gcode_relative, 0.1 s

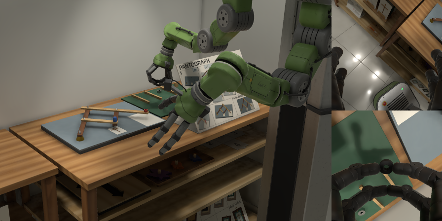R 200 -651 122, 30 -7 -95, 94 -16 31, 15, tips 18 -16 131, 18 15 130, -18 6 130, -18 -6 130. L 521 192 312, 41 -55 -73, -52 -80 31, 126, tips 18 74 147, 18 -74 147, -18 -74 147, -18 74 147. Base. Camera 957 1207 809, -37 -85 -38, -92 39 2

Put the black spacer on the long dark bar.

T1 G91 G1 X21.4 Y4.0 Z6.5 A0.5 B-2.0 C-1.8 S0.6
